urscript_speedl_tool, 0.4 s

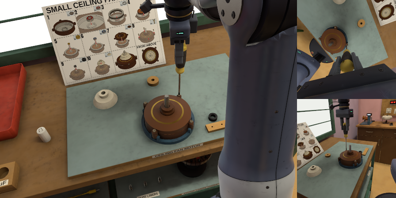R 50 438 567, 0 100 0, 3 0 100, 33. Base. Camera 674, -6 73 68, 100 8 0

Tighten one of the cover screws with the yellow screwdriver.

speedl(in_tool([-0.001, -0.001, -0.018, 0.00, 0.01, -0.45]), a=5)
rq_move(199)
set_base([0.000, 0.000, 0.000])
